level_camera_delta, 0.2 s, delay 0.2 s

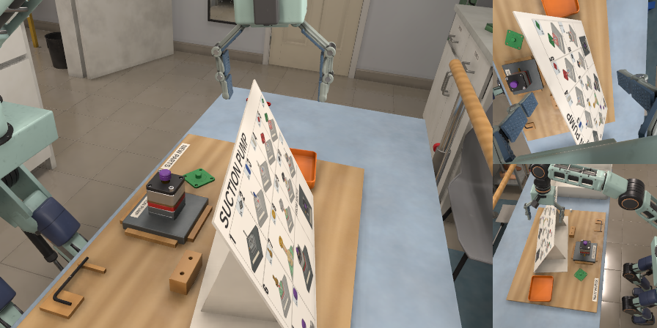R 60 262 604, 12 99 3, 97 -12 -20, 138. Base. Camera 569, 3 54 84, 100 -6 0

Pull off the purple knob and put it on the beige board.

R489496503500494500500
